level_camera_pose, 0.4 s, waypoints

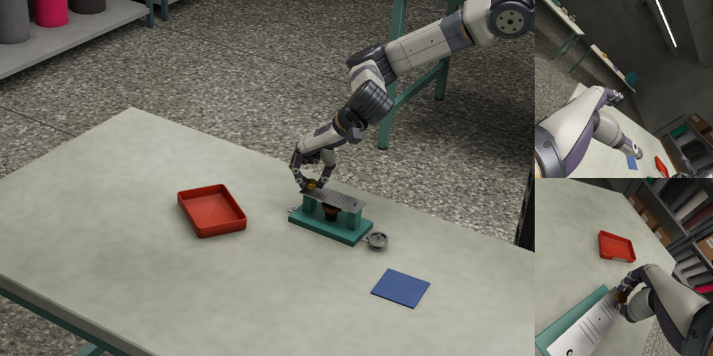R 133 992 1604, 0 100 0, -98 0 20, 18, tips 16 31 124, 23 65 125, 6 64 125, -10 40 63, -21 39 57. L 731 798 1218, -95 0 30, 30 7 95, 96, tips 15 12 123, 21 -106 124, 4 -106 125, -13 -107 122, -28 -104 102. Base. Camera 1082, 2 52 85, 100 -4 0
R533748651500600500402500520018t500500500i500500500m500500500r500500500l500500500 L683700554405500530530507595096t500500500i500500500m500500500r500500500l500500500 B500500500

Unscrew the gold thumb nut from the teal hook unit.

R533748651500600500425500434002t501521493i498489497m500491497r500500496l500500497 L683699555405500530530507595096
